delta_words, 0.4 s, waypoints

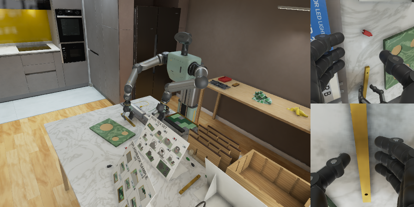R -197 1053 1627, 1 100 2, 81 -1 59, 35, tips 0 -27 145, 23 26 147, 0 26 147, -23 26 147. L 70 927 1439, -35 91 -23, -74 -42 -52, 51, tips 0 35 145, 23 -34 147, 0 -33 147, -23 -34 147. Base. Camera 1080, 3 47 88, 100 -7 0

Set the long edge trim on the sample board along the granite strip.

R down 10 away 1 tipaway 0 open 2t500499500i500500500m500500500r500500500 L left 1 away 1 tipaway 0 open 1t500500500i500500500m500499500r500500499 B500500500
